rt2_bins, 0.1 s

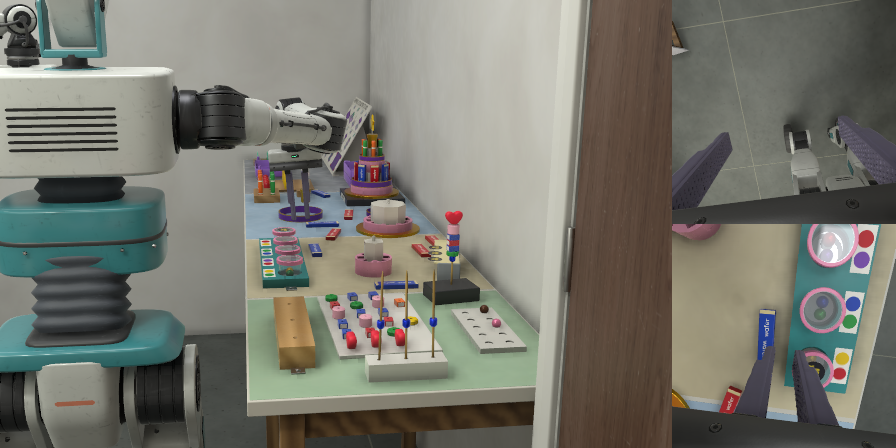R 574 -419 100, 0 -8 -100, 5 100 -8, 22. L 406 172 312, 0 0 -100, 0 -100 0, 128. Base. Camera -1341 -281 556, 96 -11 -24, -12 -99 0

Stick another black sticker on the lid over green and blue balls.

0 118 112 128 116 129 123 211 128 128 128 128 128 128 0 128 128 128
